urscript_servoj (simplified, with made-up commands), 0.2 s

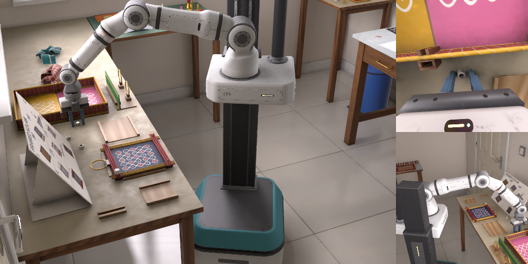R joints 81 72 63 0 46 -109, 169 -671 14, 0 1 -100, -48 88 1, 32. Torso joints 573. Base. Camera 1871 86 1037, -85 -12 -52, -13 99 -2
servoj([1.4102, 1.2539, 1.0981, 0.0037, 0.7967, -1.9105])
rq_move(180)
set_torso([0.573])
set_base([0.000, 0.000, 0.0000])

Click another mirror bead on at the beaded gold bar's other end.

rq_move(254)
